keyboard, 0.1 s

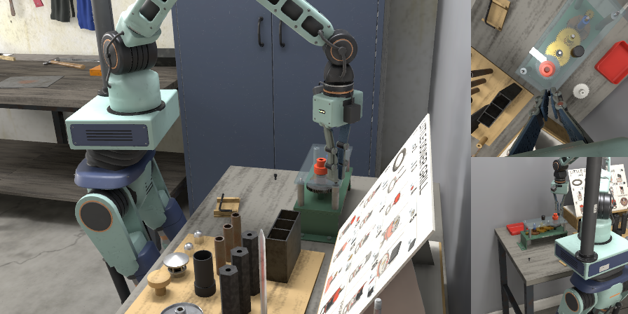R 203 508 1109, 0 100 0, 80 0 60, 8. Base. Camera 672, -2 38 92, 100 5 0

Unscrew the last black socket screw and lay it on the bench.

> r1 q12 x8
